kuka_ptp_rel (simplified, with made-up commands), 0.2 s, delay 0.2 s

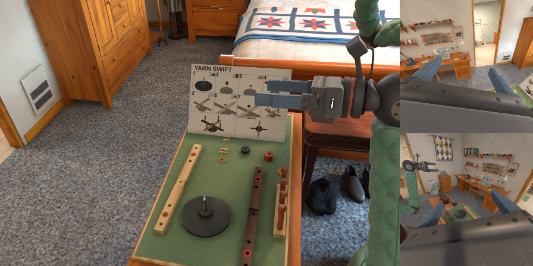R joints 54 35 -21 135 -102 58 -3, 595 -43 667, 37 93 -7, 90 -33 28, 110. L joints 15 44 47 137 -132 83 -9, 536 640 634, 98 19 -7, 16 -93 -33, 110. Torso joints 814. Camera 365 1142 964, 42 -66 -62, -86 -50 -6

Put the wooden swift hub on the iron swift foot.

L: PTP_REL {A1 0.58, A2 1.63, A3 -2.84, A4 -0.07, A5 -1.14, A6 2.79, A7 3.29}
L: GRIP(70.0)
